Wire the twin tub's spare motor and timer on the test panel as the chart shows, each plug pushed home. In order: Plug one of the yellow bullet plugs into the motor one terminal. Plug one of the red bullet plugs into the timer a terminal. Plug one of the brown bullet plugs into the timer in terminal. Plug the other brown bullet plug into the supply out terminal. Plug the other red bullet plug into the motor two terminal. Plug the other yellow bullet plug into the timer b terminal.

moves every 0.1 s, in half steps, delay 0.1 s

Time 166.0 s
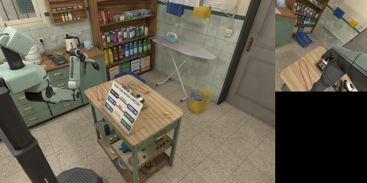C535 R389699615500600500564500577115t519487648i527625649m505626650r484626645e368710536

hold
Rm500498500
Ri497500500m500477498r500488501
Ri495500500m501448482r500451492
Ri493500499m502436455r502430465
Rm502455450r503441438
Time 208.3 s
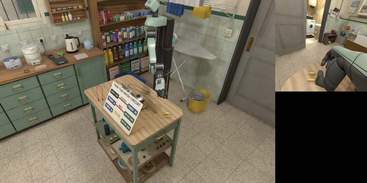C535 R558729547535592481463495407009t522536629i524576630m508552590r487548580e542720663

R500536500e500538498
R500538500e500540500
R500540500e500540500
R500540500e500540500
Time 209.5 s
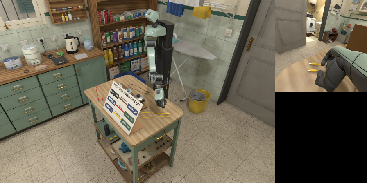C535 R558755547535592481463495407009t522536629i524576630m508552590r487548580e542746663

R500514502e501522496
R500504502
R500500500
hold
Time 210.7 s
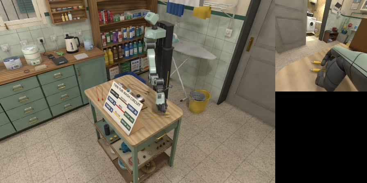C535 R561763543535592482463496407009t522536629i524576630m508552590r487548580e543749661

R507526491
R502524498
R500522500
R500518500
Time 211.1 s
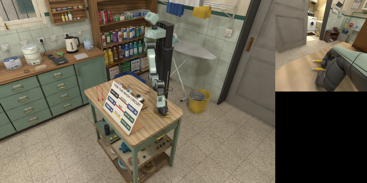C535 R562769541535592482464496407009t522536629i524576630m508552590r487548580e543749661

R500512500
R500510500
hold
hold
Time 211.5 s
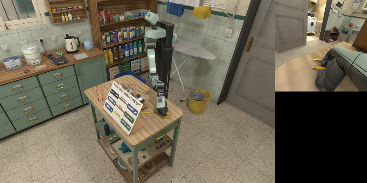C535 R562770541535592481463495407008t523537628i524576630m508552590r487548580e543750662

hold
Rt499503501i500497501
Rt499504501i500496501
Ri500495500
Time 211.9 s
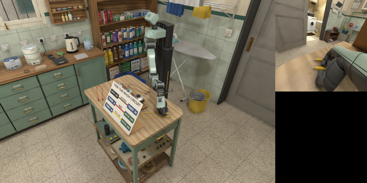C535 R562770541535592482463495407007t523538628i524574631m508552590r487548580e543750662

Ri501494500
Ri501494500
Rt499502501i500495500
Rt499501499i500497498
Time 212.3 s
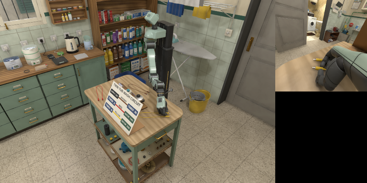C535 R562770541535592481463495407001t523540628i525568631m508552590r487548580e543750662

Rt501508496i502492494m500500497r500500497
Rt501515492i503486490m500499496r500500496
Rt501516492i503485491
R500506500t501517492i502484491m500500496r500500497
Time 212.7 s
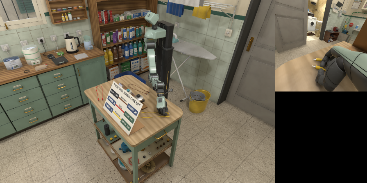C535 R562770541535592482463495407000t524542627i527566629m508552587r487549577e543750662

Rm500500496r500500497
Rt501517492m500500496r500500497
Rm500500496r500501497
Rm500500496r500501497
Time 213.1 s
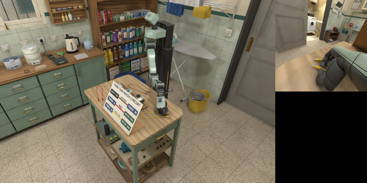C535 R562770541535592481463495407000t523542627i526566630m508552582r487549573e543750662

hold
Rm500501497r500501497
hold
R500504500
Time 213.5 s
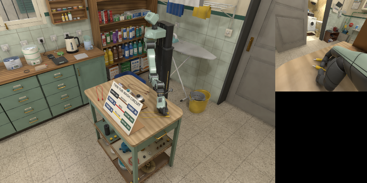C535 R562770541535592481463495407000t523542628i526566630m508552577r487550569e543750662

R500500500t502517491m500502499r500501498
R500494500
R500484500
R500476500t501514493i502487493m500500499r500501500
R500472500t501509496i501491496m500500498r500501499
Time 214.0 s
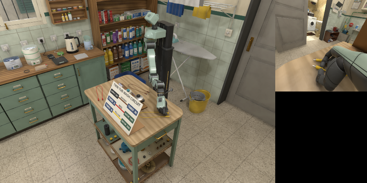C535 R562769541535592482463495407000t523542628i526566630m508554576r486551567e543749661

R500472500t500507497i501493497m500500499
R500478500
R500486500i501493496r500500501
hold
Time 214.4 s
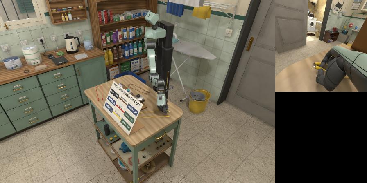C535 R562763541535592482463495407000t523542628i525566631m508554575r486552566e544747660

hold
hold
R495496503500498500500
R489492508500494500500
R482486513500488500500
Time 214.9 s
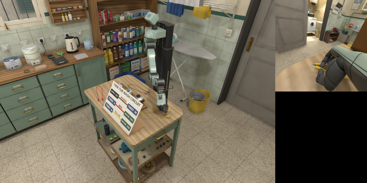C535 R562762541535592482464495407000t523542628i525566631m508554575r486552567e543747660

R477482519500482498500
R468476524500476498500t501509496m500500501
R461472529502470498500t501511495i502491495
R453464533502466498500t501512493i502489493
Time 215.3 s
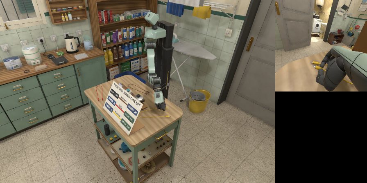C535 R557758545537592486477495403000t523542628i525566631m508554575r486552567e538748660

R448460537500464498500t502514492i503487492
R448460539500462498500t502516491i503486491
R450460537502460498500t502518490i504484490
R452462537502462498500
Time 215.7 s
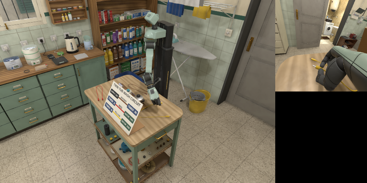C535 R547750554540592497503495400000t523542628i525566631m508554576r486552567e527745659

R452462535502464498500t502519490i504482490
R455466534500464502500i504482489
R457470530497466506500
R464478527495470509500
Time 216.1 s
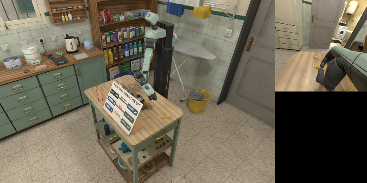C535 R537742562539592508531495405000t523543628i525566631m508554576r486552567e517738656

R466482525492472513500
R470484522487472516500t502517491i504484490
R473488520483474516500t502519489i504482488
R475494519482476515500t501515492i503486491m500500499
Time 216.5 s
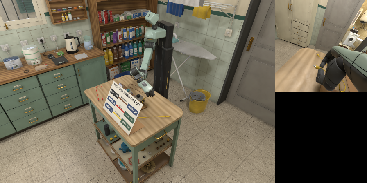C535 R529738568527596509552493415000t523543628i525566631m508554576r486552567e512734655

R475496519482476515500t500511494i502489494r500500499
R475494520482476515500t500509495i501491495
R473492520480476513500i502491495
R473494520478474513500
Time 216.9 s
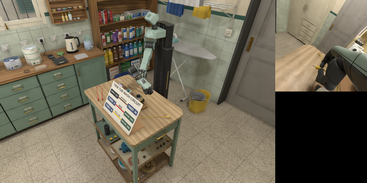C535 R522737572515599498568488428000t523542628i525566631m508554575r486552567e510736657

R473494518478474511500m500500501r500500501
R473494520478476511500
R473494520478474509500
R473496520479474507500t501510495
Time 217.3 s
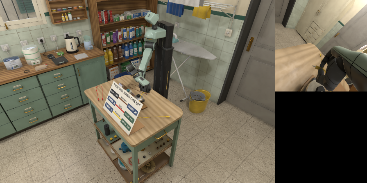C535 R516735576507598482582484445000t523542628i525566631m508554575r486552567e507739660

R471496520477474507500t501512494i502489493
R471496520475474506500t501511495i502489494
R471496520475474504500t501512494
R467500517477474505500t501511494
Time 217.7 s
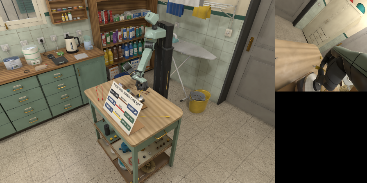C535 R510734580506593465592481466000t523542628i525566631m508554576r486552567e502742664

R464502513479474507500t501512494
R459506506478474509500t502514493i502487492
R456508499478474511500t501510495i501490494m500500499r500500499
R451514493480478513500t501511494
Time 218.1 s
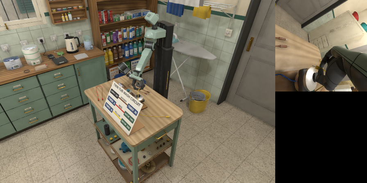C535 R502734582510586450598483489000t523542629i525566632m508554576r486552567e496743667

R447518486478480515500t501509495i502491495
R450518482476482513500
R454516481474486508500t501510495m500500501r500500501
R460514482473488504500t501509495
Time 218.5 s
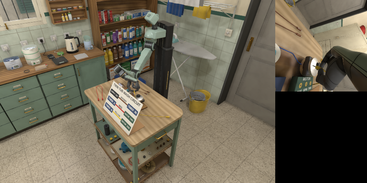C535 R491737579511577437599492508000t523542628i525566632m508554575r486552566e491741668

R466510483470488498500
R476506484469486493500
R484504483469486489500
R488502486472488488500
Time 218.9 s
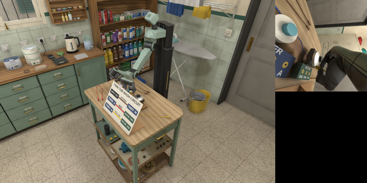C535 R484739574519561423598495520000t523542628i525566632m508554576r486552567e487741671

R492502489475490488500
R495500491479492491500
R495500491483492493500
R497500493486494496500
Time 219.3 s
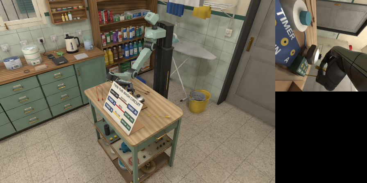C535 R482739571530543415595492530000t523542628i525566632m508554576r486552567e484741673

R498500498492498499500
R500500500496500499500
hold
hold
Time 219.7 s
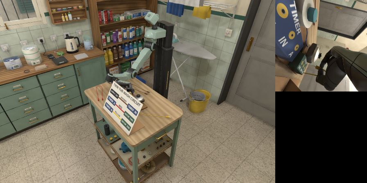C535 R482738570533537413594492533000t523542628i525566632m508554576r486552567e484740673

R500504498500494500500
R500510498500490500500
R498516498500484500500
R496518497500480500500
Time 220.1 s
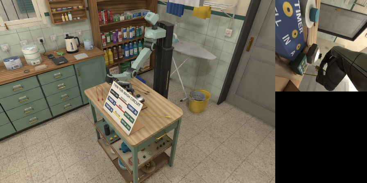C535 R482739570537536414593492537000t523542628i525566632m508554576r486552567e483738672

R498522498502482500500t501510495
R500526498502486500500t502512494i502489493
R500524498500490500500t502515492i502486491
R498518500t502517491i503484490
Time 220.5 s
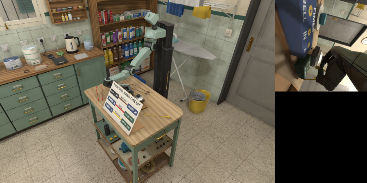C535 R482745570549536420587491549000t523542628i525566632m508554576r486552567e480725667

R498510500t502518490i502483489
R500504500
Rt502513493i503487493m500500499r500500499
Rt502509495i502492495
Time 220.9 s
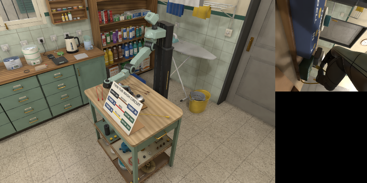C535 R482747570550536421586491551000t523542628i525566631m508554576r486552567e479722666

Rt501509496i500491495
hold
hold
hold
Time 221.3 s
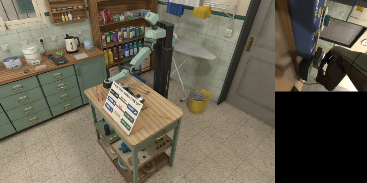C535 R482747570550536421586492550000t523542629i525566632m508554575r486552566e479722666

hold
hold
hold
hold
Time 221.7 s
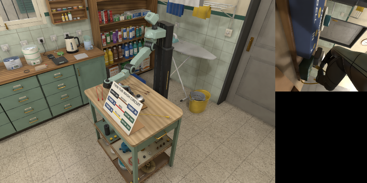C535 R482747570550536421586492550000t523542629i525566632m508554575r486552566e479722666

hold
R498500500
R498500498
R498502498
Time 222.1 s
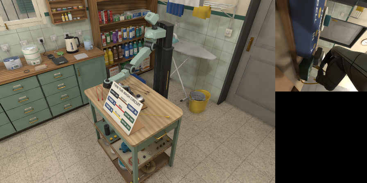C535 R482747570550536421586491550000t523542629i525566632m508554575r486552566e479722666

R498504498
R498506500
R500508502
R501508504
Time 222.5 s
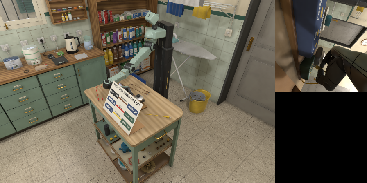C535 R482748569550536421586491550000t523542629i525566632m508554575r486552566e479719665

hold
R502504502t502511494m500500501r500500501
Rt502513493i502489494
Rt503515492i503487492
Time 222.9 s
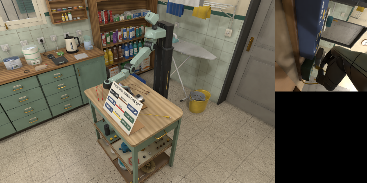C535 R482749570550536421586492550000t523542629i525566632m508554575r486552567e479721666

Rt503516491i503486491
Rt503518490i503484490
Rt504520488i504482488
hold
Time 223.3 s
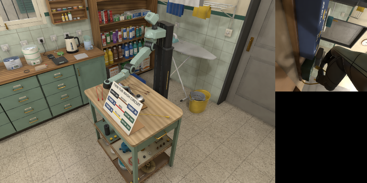C535 R482749570550536421586492550000t523542629i525566632m508554576r486552567e479721666

hold
hold
hold
R502506500t504522487i504480486
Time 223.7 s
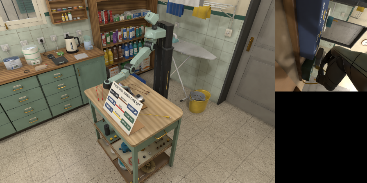C535 R482749570550536421586492550000t523542629i525566632m508554576r486552567e479721666

R502510502t505523486i505479485
R502514502t505524485i505478484
R500518500
R500516500
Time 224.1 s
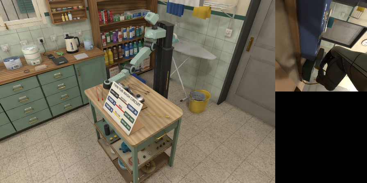C535 R482750570550536421586492550000t522543629i525566632m508554576r486552567e479722666

R502520500
R500524498
R500528498t503523486i505477483
hold
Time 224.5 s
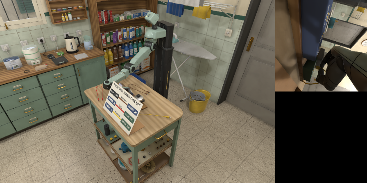C535 R481751570550535421586492551000t522543628i525566632m508554576r486552567e478719665

hold
hold
hold
R501528496
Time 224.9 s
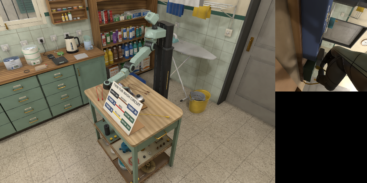C535 R481751570550536421586491550000t522543628i525566632m508554576r486552567e478717665

hold
R498528498
R498530498
R500530500
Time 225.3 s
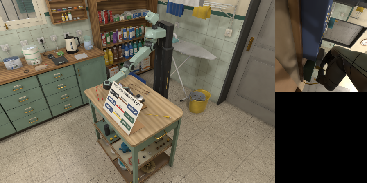C535 R481751570550536421586491550000t522543629i525566632m508554576r486552567e477715664

R502530502
hold
R504530501
hold
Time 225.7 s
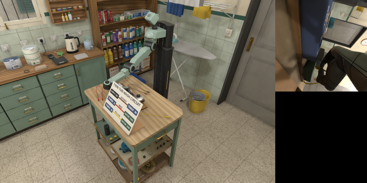C535 R481751570550536421586491550000t522543629i525566632m508554576r486552567e478718665

R502532498
hold
hold
hold
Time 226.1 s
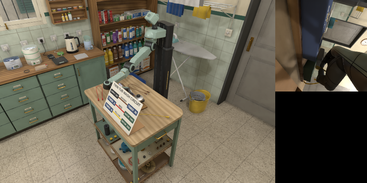C535 R481751570550536421586491550000t522543629i525566632m508554576r486552567e478717665

R502522498
R502514500
R504506501
R504502501
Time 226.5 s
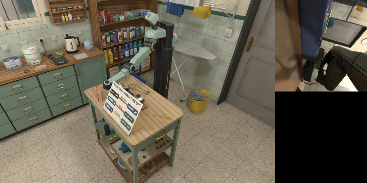C535 R481751570550537421586491550000t522543629i525566632m508554576r486552567e478720665

R504500501
hold
hold
hold
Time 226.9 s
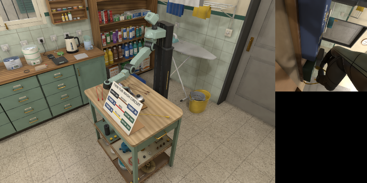C535 R482751570550536421586491550000t522543629i525566632m508554576r486552567e479722666

R500500500500500500500
hold
hold
hold
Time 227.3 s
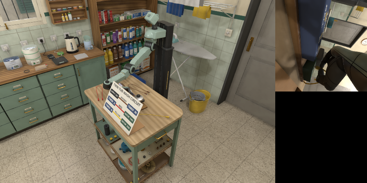C535 R481751570550537421586491550000t522543629i525566632m508554576r486552567e479722666

Rt503520488i504480486
R502500500t501509496i502491495
Rt500499500i500499500
Ri500501500
Rt500499500
Rt500499500i500502500
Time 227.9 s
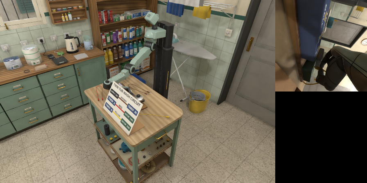C535 R482750570550536421586491550000t523542629i525566632m508554576r486552567e479722666

Rt500497500i500503500
Rt500494500i499507500m500499503r500499502
Rt500496500i499508499m500498508r500497507
Rt500500499i499507499m500498509r500497508
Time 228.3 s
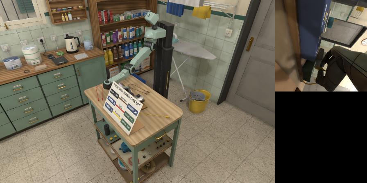C535 R482750570550536421586491550004t522539629i525570632m508554576r486552568e479722666

Rt500503500i499504499m500499508r500498508
Ri499501499m500500506r500499505
Rr500500503
Ri500497500r500500502
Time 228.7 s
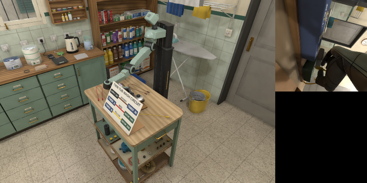C535 R482751570550536421586491550006t522539629i523576630m508552587r487548578e479722666

hold
R500496500m500500501
R502492500
R502490500498500500500
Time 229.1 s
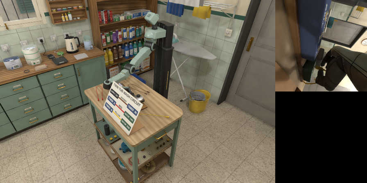C535 R482750570550536421586491550004t523540629i524574630m508552589r487548579e479722666

R502490500
R500492500
hold
hold
